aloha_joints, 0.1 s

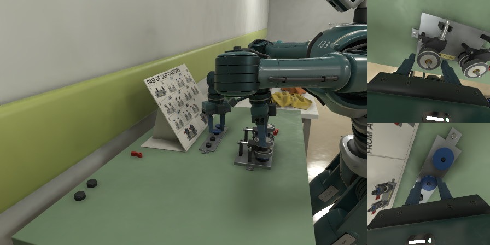R joints 90 25 -106 92 -91 74 -63, 469 -82 880, 0 0 -100, -76 -65 0, 40. L joints 95 38 -102 134 95 -80 95, 267 107 938, -14 0 -99, 1 -100 0, 66. Torso joints 400. Base. Camera 213 946 1290, 34 -88 -34, -94 -35 -4
[1.665, 0.658, -1.785, 2.336, 1.656, -1.395, 1.660, 0.60, 1.571, 0.430, -1.846, 1.604, -1.580, 1.298, -1.103, 0.36, 0.400, 0.000, 0.000, 0.000]

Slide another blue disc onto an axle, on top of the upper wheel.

[1.701, 0.665, -1.745, 2.338, 1.714, -1.422, 1.653, 0.60, 1.571, 0.430, -1.846, 1.604, -1.580, 1.298, -1.103, 0.27, 0.400, 0.000, 0.000, 0.000]
